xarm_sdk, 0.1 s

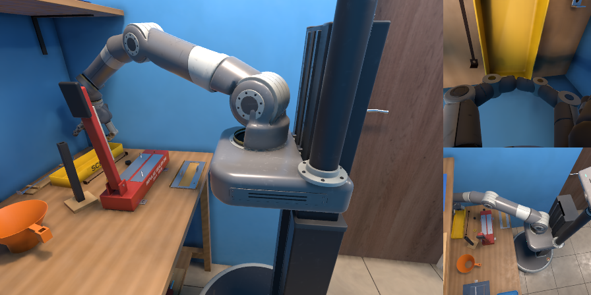R 764 -370 91, 14 -19 -97, 98 -7 16, 0, tips 0 -12 159, 30 123 158, 0 7 160, -30 123 158. Base. Camera 85 561 511, 11 -90 -43, -99 -12 -1
arm.set_servo_cartesian([764.3, -369.5, 91.2, 170.6, 10.1, 84.0])
arm.set_gripper_position(0)
arm.move_thumb(0.0, -12.4, 159.1)
arm.move_index(30.3, 123.1, 157.9)
arm.move_middle(0.0, 7.1, 160.0)
arm.move_ring(-30.3, 122.9, 158.3)
base.move(0.0, 0.0, 0.0)

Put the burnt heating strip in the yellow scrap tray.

arm.set_servo_cartesian([762.6, -366.0, 99.2, 171.4, 9.9, 87.4])
arm.move_thumb(0.0, -14.9, 157.1)
arm.move_index(30.3, 122.4, 158.6)
arm.move_middle(0.0, 9.6, 159.0)
arm.move_ring(-30.3, 123.0, 158.2)
